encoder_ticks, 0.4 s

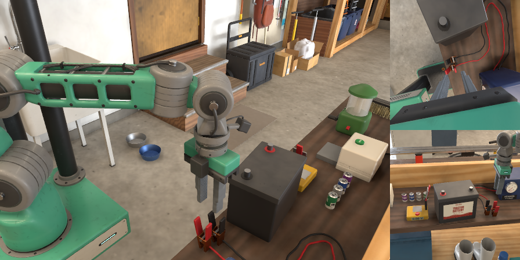R joints -40 -36 80 54 -1 81 -47, 378 270 166, 1 1 -100, 100 -4 1, 35. Torso joints 530. Camera 688 -134 668, -56 64 -53, 75 67 1
1593,1633,2958,2668,2035,2972,1516,35,530

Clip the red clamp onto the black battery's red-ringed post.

1576,1592,2991,2724,2045,2935,1498,72,530
